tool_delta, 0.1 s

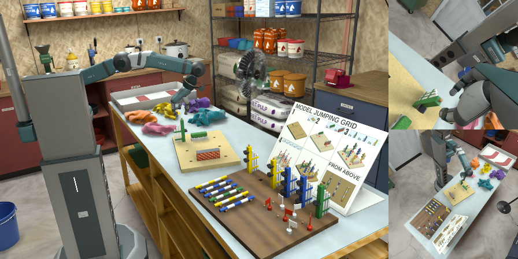R -103 511 1505, 4 98 18, -98 8 -20, 18, tips 15 24 124, 15 70 125, 7 43 74. Base. Camera 684, -3 37 93, 100 7 0

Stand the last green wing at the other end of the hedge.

R481492495509488475501t500500500i500500500m500500499 B500500500
